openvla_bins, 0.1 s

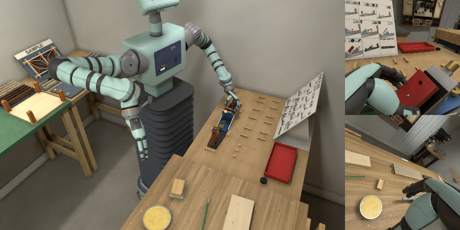R -106 113 914, 5 77 63, 28 60 -75, 81, tips 13 -10 103, 18 89 104, 3 90 105. L 358 -38 1611, -36 93 -6, -87 -31 39, 43, tips 13 -11 105, 20 -66 105, 5 -66 105. Base. Camera 1081, -5 -77 -63

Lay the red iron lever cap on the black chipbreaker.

128 128 128 128 128 128 255 128 128 128 128 128 128 128 128 128 128 129 127 126 127 124 89 128 128 128 128 128 128 128 128 128 128 128 128
